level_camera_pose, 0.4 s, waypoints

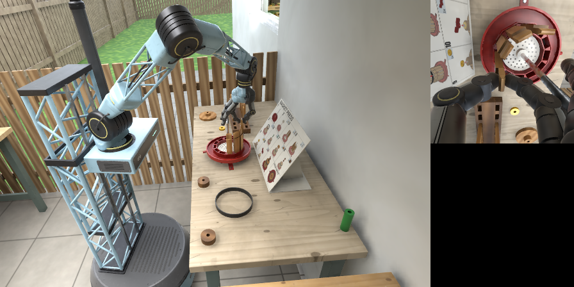R 96 623 1178, -8 100 -1, -100 -8 -5, 3, tips 0 -15 175, 30 94 176, 0 11 178, -30 94 176. Base. Camera 829, -3 54 84, 100 6 0
R524656544492600499400492495003t500500500i500500500m500500500r500500500 B500500500

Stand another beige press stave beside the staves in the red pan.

R524664544492600499400492495000t500513495m500479490
